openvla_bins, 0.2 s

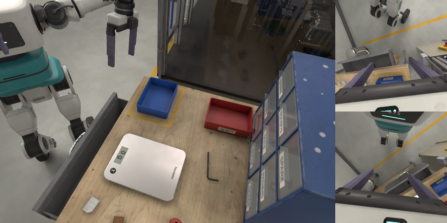R -510 -150 548, -5 62 79, 89 -33 31, 128. L -180 -214 817, -18 77 61, 40 -51 76, 128. Camera 781, 5 -62 -79

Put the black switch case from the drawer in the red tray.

128 128 128 128 128 128 255 127 157 133 127 113 121 255
